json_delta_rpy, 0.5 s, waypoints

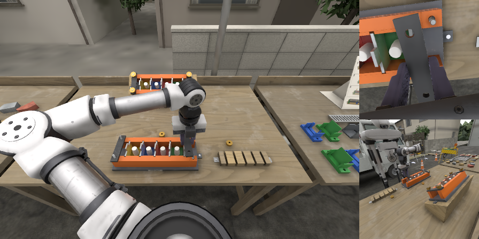R 581 -30 121, -1 1 -100, 11 -99 -1, 27. Base. Head 0 45. Camera 251 0 571, 71 0 -71, 0 -100 0

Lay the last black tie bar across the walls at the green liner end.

{"arm": {"position": {"x": 4.5, "y": -47.9, "z": -9.4}, "rotation": {"roll": -0.4, "pitch": 0.0, "yaw": -6.4}, "grip": 0.15}, "base": {"forward": 0.0, "left": 0.1, "turn_left": 0.0}}
